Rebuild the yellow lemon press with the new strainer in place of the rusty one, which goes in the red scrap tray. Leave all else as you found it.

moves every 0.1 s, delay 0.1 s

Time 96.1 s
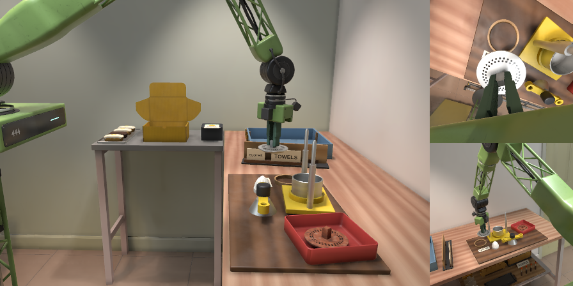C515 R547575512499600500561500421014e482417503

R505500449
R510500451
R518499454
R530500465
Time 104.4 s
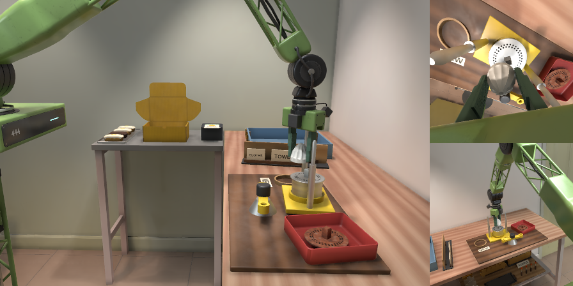C515 R562575480500600500562500421051e487422481

R509500497
hold
hold
hold
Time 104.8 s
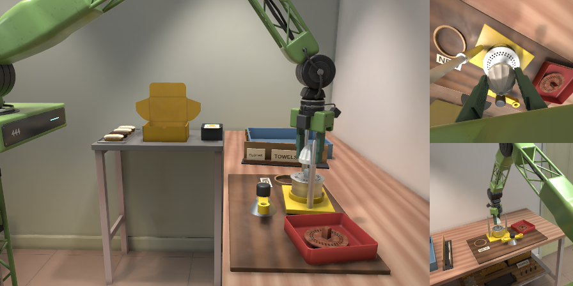C515 R566575479500600500562500421051e489425480

hold
R500503500
R500507500
R500510500
R500510500
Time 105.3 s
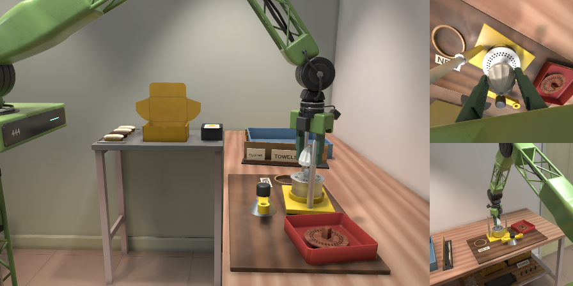C515 R566577479500600500562500421051e489426480

R500511500
R501512501
R501514501
R500514500
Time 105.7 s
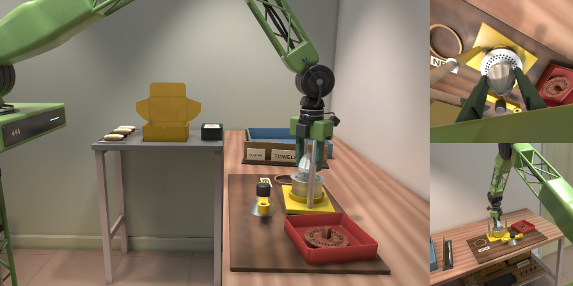C515 R566582479500600500562500421051e491430480

R500512500
R500508500
R500504500
hold
